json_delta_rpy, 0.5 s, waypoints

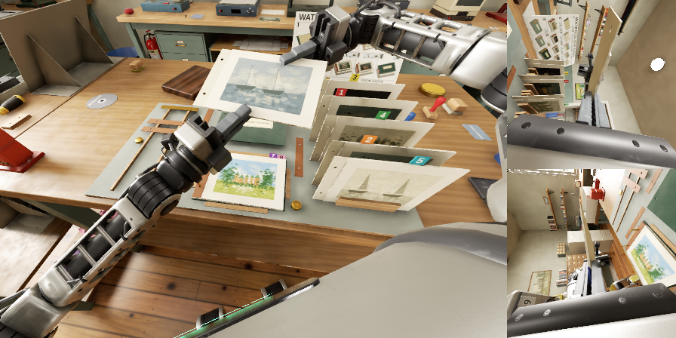R 473 -232 272, -8 97 -21, 23 -18 -96, 3. L 392 -109 228, 41 -87 26, -23 18 96, 3. Base. Head -20 52. Camera 111 -26 432, 58 -21 -79, -34 -94 0

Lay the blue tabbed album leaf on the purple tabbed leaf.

{"right": {"position": {"x": 0.0, "y": 0.1, "z": 0.0}, "grip": 0.28}, "left": {"position": {"x": -0.2, "y": 0.4, "z": 0.0}, "rotation": {"roll": 0.2, "pitch": 0.1, "yaw": 0.1}, "grip": 0.00}}
